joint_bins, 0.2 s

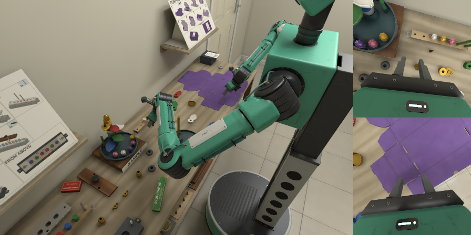R joints 54 71 -106 130 18 -69 -71, 384 -355 81, 38 -18 -91, -43 -90 0, 50. L joints 46 38 -65 100 35 -77 -122, 634 192 127, 42 2 -91, 3 -100 0, 36. Torso joints 783. Base. Camera 72 889 975, 37 -64 -67, -87 -50 0

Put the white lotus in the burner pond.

128 128 128 128 128 128 128 116 135 107 124 96 127 136 119 83 128 128 128 128
